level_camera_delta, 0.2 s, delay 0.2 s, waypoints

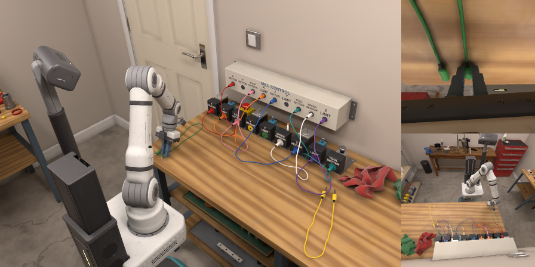R -267 1093 1367, -24 93 -29, 78 0 -63, 12. Base. Camera 1110, -5 59 81, 100 9 0

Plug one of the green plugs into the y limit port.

R500494500500500500488 B500500500
